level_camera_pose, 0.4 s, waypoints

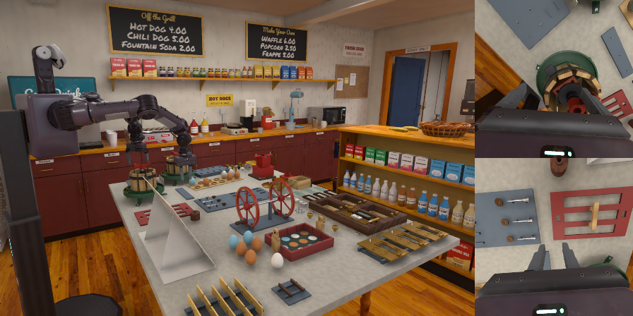R -283 452 1526, 0 100 0, -87 0 -50, 34. L -607 412 1718, 0 100 0, 97 0 -24, 110. Base. Camera 621, 0 22 98, 100 1 0
R429613631500600500413500450034 L348603679500600500597500476110 B500500500

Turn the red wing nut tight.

L352603662500600500600500501110
